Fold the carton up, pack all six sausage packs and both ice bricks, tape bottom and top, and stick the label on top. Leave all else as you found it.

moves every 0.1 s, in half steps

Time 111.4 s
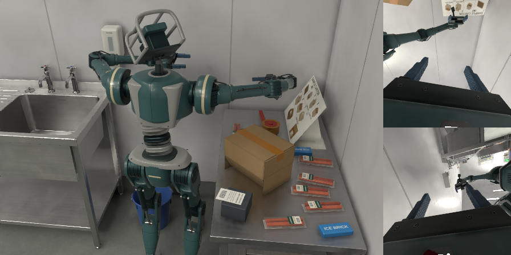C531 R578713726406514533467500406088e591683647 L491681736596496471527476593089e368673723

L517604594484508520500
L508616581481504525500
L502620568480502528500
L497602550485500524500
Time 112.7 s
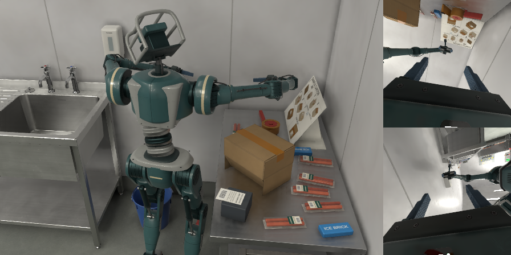C531 R580713721407514534465500406088e592683642 L495713753593514466535500594089e388679730

B470488454
B463486444
B457484436
B453483430
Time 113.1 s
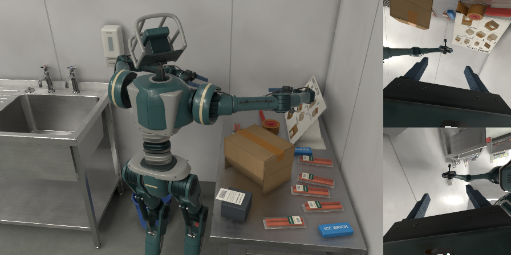C531 R595713684414514549451500413088e593683604 L516713729586514451549500587089e406679724

B450482425
B450482424
B450482425
B453483429
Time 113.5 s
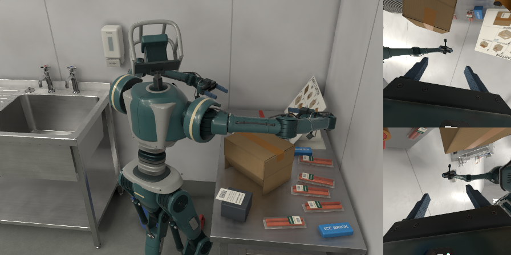C531 R605713629427514567432500426088e585683552 L538713690573514433568500574089e429679710

B457485435
B463486443
L499502503 B470488454
B478491466
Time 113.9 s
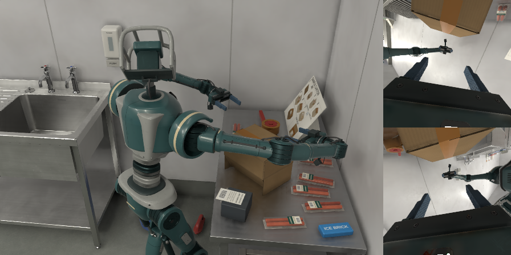C531 R603713586440514579421500439088e571683513 L548712658561514422579500561089e445679696

B486495479
hold
hold
hold
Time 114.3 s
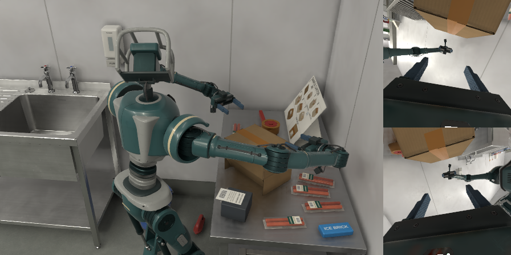C531 R602713577443514581418500442088e567683506 L550713651558514419581500558089e448679693

hold
hold
hold
hold
hold
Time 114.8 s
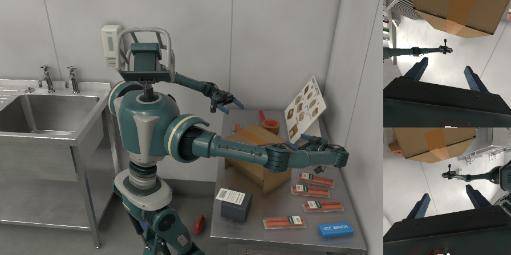C531 R602713578443514581419500442088e567683506 L550713652558514419581500558089e448679693

R500504500 L500504500
R500516500e500516500 L500516500e500516500
R500534500e500534500 L500534500e500534500
R500548500e500544500 L500548500e500546500
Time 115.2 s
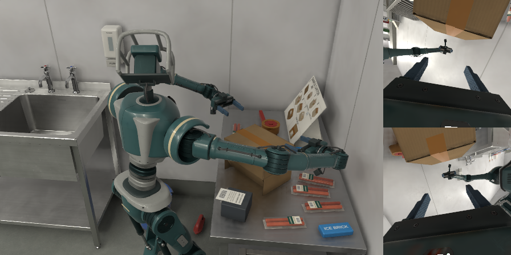C531 R602717577443514581419500442088e567687506 L550717651558514419581500558089e448683693

R500554500e501548502 L500554500e502550499
R500550500e501548502 L500552500e502548499
R500546500e500548500 L500546500e500548500
R500542500e500542500 L500540500e500542500
